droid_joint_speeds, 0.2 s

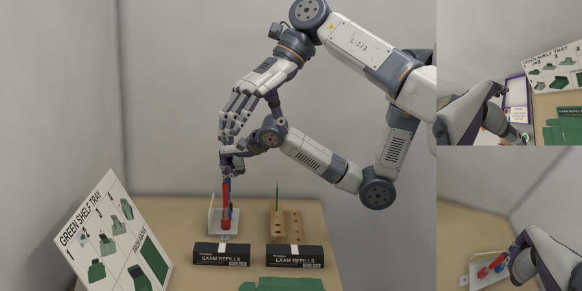R joints 2 13 30 115 -18 -81 34, 430 -553 165, 11 -21 -97, 41 -88 24, 0, tips 21 44 80, 17 48 124, 6 44 75, -10 40 66, -22 39 60. L joints 92 12 -67 83 54 -98 61, 623 -5 453, 0 0 -100, -100 0 0, 96, tips 15 12 123, 21 -106 124, 4 -106 125, -13 -107 122, -28 -104 102. Torso joints 851. Base. Camera 1090 915 718, -38 -88 -27, -92 40 0

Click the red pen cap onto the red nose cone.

[0.03, 0.02, 0.00, 0.03, 0.01, -0.05, -0.03, 1.00, 0.000, 0.000, 0.000, 0.000, 0.000, 0.000, 0.000, 0.000, 0.000, 0.000, 0.000, 0.000, 0.000, 0.000, 0.000, 0.00, 0.00, 0.00, 0.00, 0.00, 0.00, 0.00, 0.00, 0.000, 0.000, 0.000, 0.000, 0.000, 0.000, 0.000, 0.000, 0.000, 0.000, 0.000, 0.000, 0.000, 0.000, 0.000, 0.000, 0.000, 0.000, 0.00]
